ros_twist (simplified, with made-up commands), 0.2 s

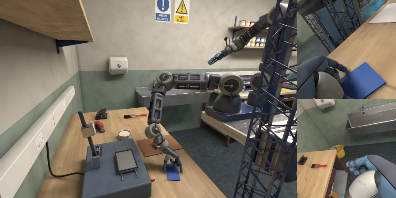R 568 -42 540, -12 87 -47, 89 -12 -44, 81, tips 13 -10 103, 18 89 104, 3 90 105, -11 90 102. L 117 501 13, -37 14 -92, 35 94 0, 49, tips 13 2 104, 12 -81 105, 5 -37 62, -8 -34 55. Camera -428 813 565, 91 -30 -28, -31 -95 1

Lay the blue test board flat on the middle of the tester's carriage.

right_twist: {linear: {x: 0.000, y: 0.000, z: 0.000}, angular: {x: 0.00, y: 0.00, z: 0.00}}
right_gripper: {position: 0.081}
right_thumb: {thumb_x: 0.000, thumb_y: 0.000, thumb_z: 0.000}
right_index: {index_x: 0.000, index_y: 0.000, index_z: 0.000}
right_middle: {middle_x: 0.000, middle_y: 0.000, middle_z: 0.000}
right_ring: {ring_x: 0.000, ring_y: 0.000, ring_z: 0.000}
left_twist: {linear: {x: 0.000, y: 0.000, z: 0.000}, angular: {x: 0.00, y: 0.00, z: 0.00}}
left_gripper: {position: 0.041}
left_thumb: {thumb_x: 0.000, thumb_y: -0.029, thumb_z: -0.001}
left_index: {index_x: 0.000, index_y: 0.020, index_z: -0.001}
left_middle: {middle_x: 0.000, middle_y: 0.000, middle_z: 0.000}
left_ring: {ring_x: 0.000, ring_y: 0.000, ring_z: 0.000}
